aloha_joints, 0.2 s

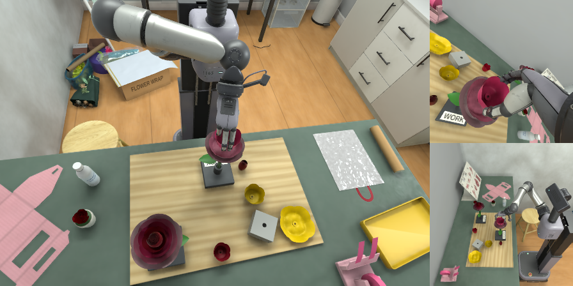R joints 141 33 68 110 93 81 -90, 473 -39 1220, 4 4 -100, 95 -30 2, 64, tips 13 2 104, 20 79 105, 5 78 105, -8 35 50. Torso joints 838. Base. Camera 761 -179 1713, -47 18 -86, 18 98 10
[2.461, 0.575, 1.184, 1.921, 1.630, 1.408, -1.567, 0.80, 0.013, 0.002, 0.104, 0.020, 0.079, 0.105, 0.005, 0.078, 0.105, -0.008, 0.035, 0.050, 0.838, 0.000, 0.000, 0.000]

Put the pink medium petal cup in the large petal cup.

[2.452, 0.578, 1.174, 1.936, 1.617, 1.397, -1.553, 0.61, 0.013, 0.008, 0.105, 0.020, 0.075, 0.105, 0.005, 0.075, 0.105, -0.008, 0.035, 0.050, 0.838, 0.000, 0.000, 0.000]
